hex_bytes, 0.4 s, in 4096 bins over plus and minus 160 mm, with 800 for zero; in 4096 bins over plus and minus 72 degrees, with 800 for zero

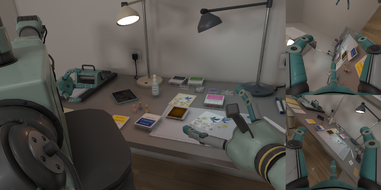R 155 284 415, -16 18 97, 99 1 16, 142, tips 0 -82 147, 71 41 147, -71 41 147. L -279 347 865, 90 -13 -41, -27 56 -78, 118, tips 0 69 147, 57 -33 148, -57 -33 148. Camera 1309, -4 43 90, 100 8 0

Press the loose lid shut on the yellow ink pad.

80080080080080080000080080080080080080080080080076B83982D770988AFC28B8008017F281D7EE7F37E47EE7F3
